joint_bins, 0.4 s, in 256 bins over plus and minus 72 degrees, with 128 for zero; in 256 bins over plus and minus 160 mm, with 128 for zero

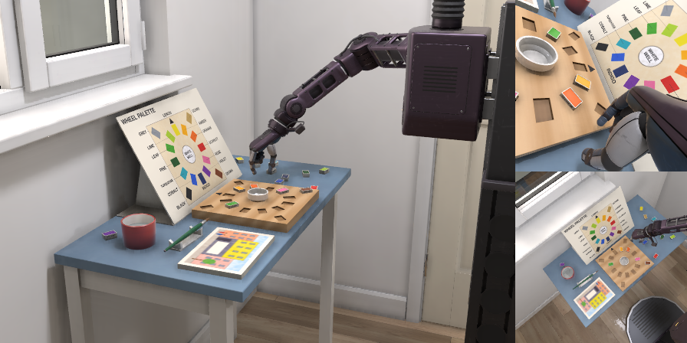R joints 86 47 -122 85 94 -18 -6, 548 -194 60, 0 0 -100, 76 64 0, 20, tips 12 16 104, 13 62 105, 5 37 62, -8 33 55, -18 33 50. Torso joints 630. Base. Camera -98 1393 623, 36 -88 -31, -92 -38 -1

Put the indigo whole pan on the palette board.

114 149 145 137 70 119 192 65 128 128 128 128 128 128 128 128 128 128 128 128 128 128 128 125 128 128 128
